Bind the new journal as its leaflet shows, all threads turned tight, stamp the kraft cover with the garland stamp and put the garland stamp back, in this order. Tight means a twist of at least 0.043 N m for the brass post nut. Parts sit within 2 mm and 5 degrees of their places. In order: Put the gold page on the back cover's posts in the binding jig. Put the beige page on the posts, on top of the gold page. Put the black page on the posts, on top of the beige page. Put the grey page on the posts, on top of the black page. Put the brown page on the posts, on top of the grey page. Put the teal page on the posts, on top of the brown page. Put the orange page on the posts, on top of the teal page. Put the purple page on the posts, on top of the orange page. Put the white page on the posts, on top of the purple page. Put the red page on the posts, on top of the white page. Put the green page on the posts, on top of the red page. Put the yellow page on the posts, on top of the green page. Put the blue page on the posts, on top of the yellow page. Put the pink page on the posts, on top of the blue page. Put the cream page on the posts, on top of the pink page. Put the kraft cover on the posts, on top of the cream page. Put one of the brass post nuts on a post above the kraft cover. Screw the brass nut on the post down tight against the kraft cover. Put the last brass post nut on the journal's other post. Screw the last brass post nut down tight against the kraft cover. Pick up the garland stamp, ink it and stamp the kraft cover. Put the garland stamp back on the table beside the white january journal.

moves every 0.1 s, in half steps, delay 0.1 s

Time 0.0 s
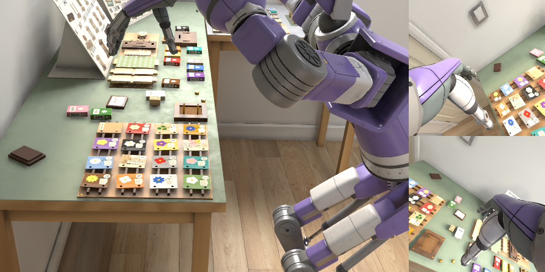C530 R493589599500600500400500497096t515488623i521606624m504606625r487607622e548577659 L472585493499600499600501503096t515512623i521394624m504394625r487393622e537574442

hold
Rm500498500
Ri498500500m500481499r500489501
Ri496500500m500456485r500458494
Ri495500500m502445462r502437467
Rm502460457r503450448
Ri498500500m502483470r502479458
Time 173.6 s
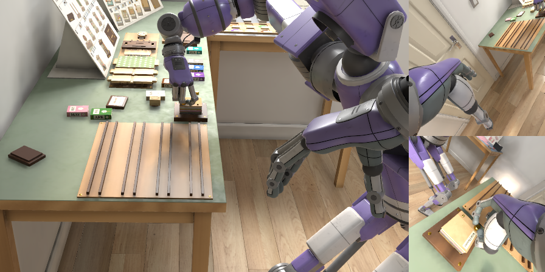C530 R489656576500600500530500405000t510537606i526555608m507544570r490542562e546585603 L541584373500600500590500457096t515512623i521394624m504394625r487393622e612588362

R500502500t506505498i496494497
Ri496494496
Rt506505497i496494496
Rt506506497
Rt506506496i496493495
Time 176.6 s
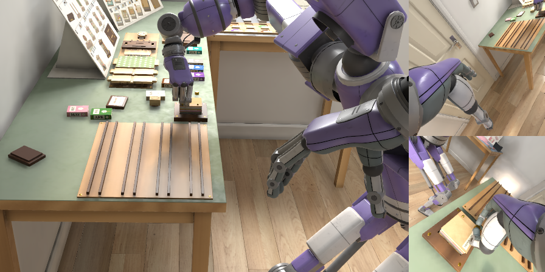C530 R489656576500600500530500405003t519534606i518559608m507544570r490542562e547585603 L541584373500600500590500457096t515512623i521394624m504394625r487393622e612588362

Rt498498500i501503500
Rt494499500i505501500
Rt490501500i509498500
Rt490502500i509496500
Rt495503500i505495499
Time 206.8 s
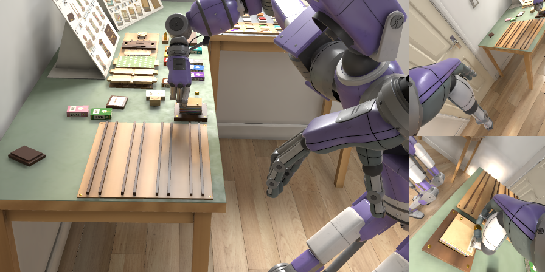C530 R489657576501600500506500400004t515533606i518560609m506543565r490541557e551582603 L541584373500600500590500457096t515512623i521394624m504394625r487393622e612588362

Rt501497500m500500505r500499505
Rt502499500m500500506r500499506
Rm500500506r500500505
Rr500500504
hold
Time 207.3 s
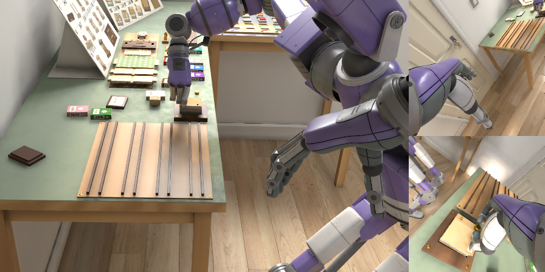C530 R489657576501600500506500400010t517529606i517565608m506543572r490540564e551582603 L541584373500600500590500457096t515512623i521394624m504394625r487393622e612588362

Rm500500501
hold
hold
R503480512500502500500t500496500i500503500
R505462528500504500500t499493500i499506500
R511468559500510502500
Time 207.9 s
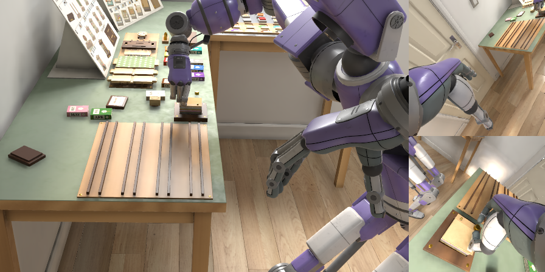C530 R490653578501600500505500400015t517526606i517568608m506543574r490540566e553580603 L541584373500600500590500457096t515512623i521394624m504394625r487393622e612588362

R517488584500514502500
R521500598500518500500t500499500m500500501
R521502600500518500500
R521504600500516500500
R520506596500516500500e503520505
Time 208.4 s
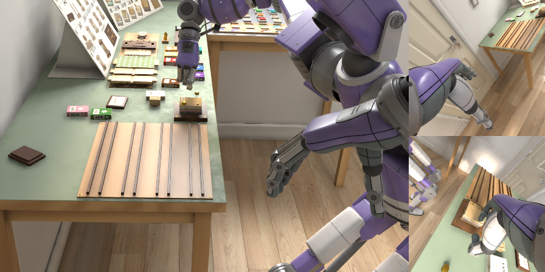C530 R495652602500600500490500400019t516523606i517571608m506543574r490540566e557580604 L541584373500600500590500457096t515512623i521394624m504394625r487393622e612588362

R518518588500516500500e500532506
R516532572502516500500e496542509
R509542543501510498500e495534503
R505542519502508500500e491526506
R501528504
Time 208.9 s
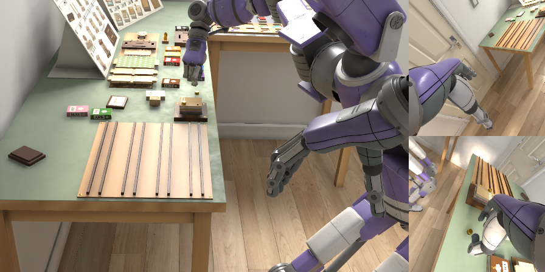C530 R498660617500600499479499402019t516523606i517571608m506543575r490540566e557588605 L541584373500600500590500457096t515512623i521394624m504394625r487393622e612588362

R500512502
hold
hold
R499510494t501503500i501497500
R498520490t500501500i500498500
R498524492t501504499i501496499m500500498r500501498
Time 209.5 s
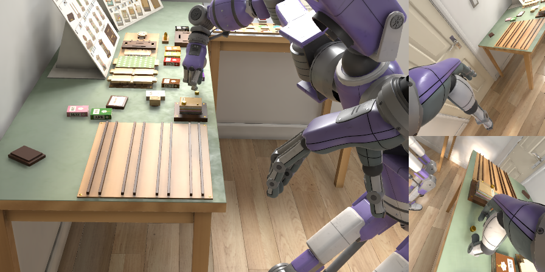C530 R498662616500600500479500402017t517524606i517570608m506543575r490540566e556589605 L541584373500600500590500457096t515512623i521394624m504394625r487393622e612588362

R500522498t500503500i500498500m500501500r500501500
R500516500t500501499i500498499m500500499
R500512500t500499500i500500501m500500501r500500501
Rt500499500i500499500
Rt500503500i500496499m500500499r500500499
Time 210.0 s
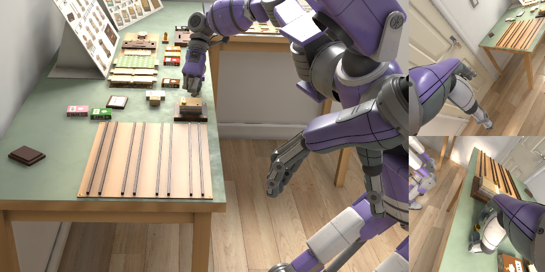C530 R498667616500600500479500402015t517526606i517567608m506543574r490541566e555590605 L541584373500600500590500457096t515512623i521394624m504394625r487393622e612588362

Rt500500501i500499499m500501500r500499500
Rt500503499i500497499m500500499r500500499
Rt500503500i500496501m500500501r500500501
Rt500504500
Rt500504501i500496501
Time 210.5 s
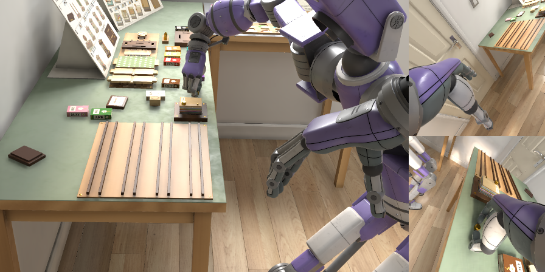C530 R498667616500600500479500402008t517530606i518562608m506543574r490540566e555590605 L541584373500600500590500457096t515512623i521394624m504394625r487393622e612588362

Ri501495500
Rt501503500i501495500
Rt501503500i501495500
Rt500499499i500499499
Rt500502498i500497498m500500499r500500499
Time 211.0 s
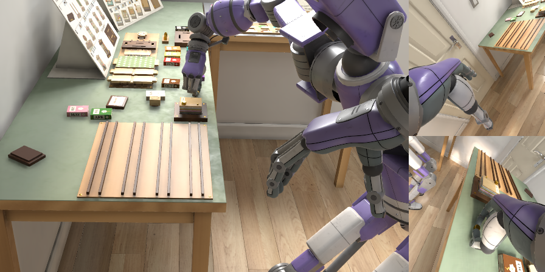C530 R498667616500600500479500402003t517532607i519557609m506543574r490541566e555590605 L541584373500600500590500457096t515512623i521394624m504394625r487393622e612588362

Rt501504497i501495497m500500497r500500497
Rt501506497i501495497
Rt500506498i501493497m500500497r500500497
Rm500500497r500500497
Rm500500497
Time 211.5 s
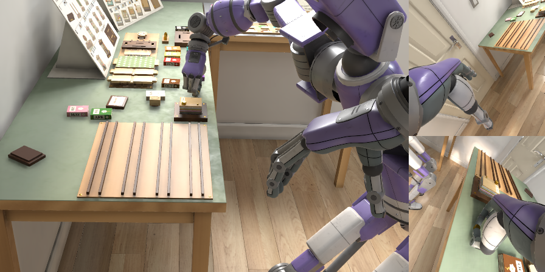C530 R498667616500600500479500402001t517534606i518557608m506544570r490541562e555590605 L541584373500600500590500457096t515512623i521394624m504394625r487393622e612588362

Rm500500497r500500497
R500488500
R500466500m500500497r500501497
R499444490500508500500
R498430469500516500500m500500497r500501498
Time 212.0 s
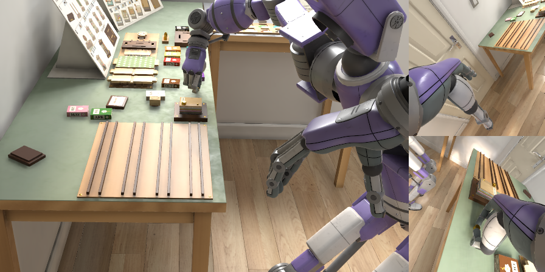C530 R498661615500600500477500403001t517534606i518557608m506544566r490541558e558587605 L540584373500600500590500457096t515512623i521394624m504394625r487393622e612588362

R498440445500522500500
R498466420500524500500m500501498r500501498
R497488406498526500500
R495496400498526500500
R497500400498526500500
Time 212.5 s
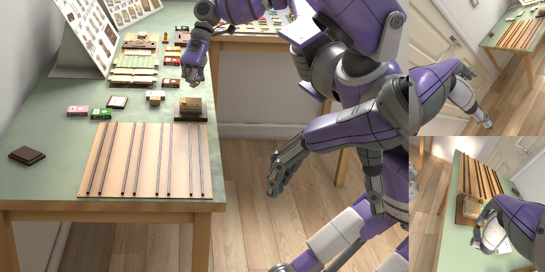C530 R497652596500600501457501410002t517534606i518557608m506545563r490543556e571578604 L541584373500600500590500457096t515512623i521394624m504394625r487393622e612588362

R497500408498524500500
R498502426498518500500
R497506447498510500500e499482494
R498508468
R498506486
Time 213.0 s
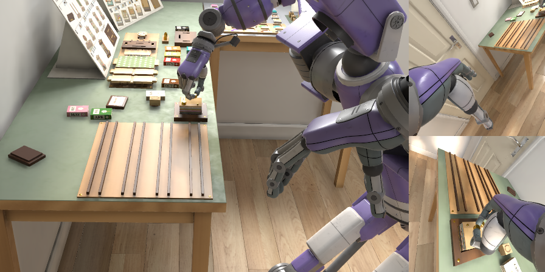C530 R496653579500600500445500416002t517534606i518557608m506545563r490543555e572573602 L541585373500600500590500457096t515512623i521394624m504394625r487393622e612588362

hold
R500500500
hold
R507502496
R516506490
R519508487
